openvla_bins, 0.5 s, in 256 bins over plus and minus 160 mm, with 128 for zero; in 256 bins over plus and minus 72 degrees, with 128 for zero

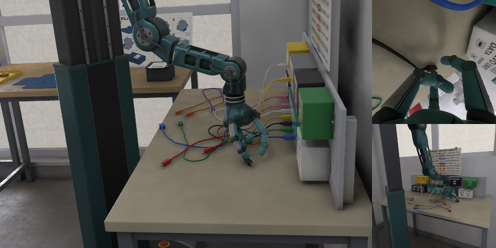R 183 82 1336, 29 90 -32, 22 -39 -89, 36, tips 0 29 106, 22 13 153, -22 12 152. Base. Camera 554, -7 -94 -33

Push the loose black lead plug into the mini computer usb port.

123 130 126 128 128 128 64 128 128 128 128 128 128 127 128 129 128 128 128
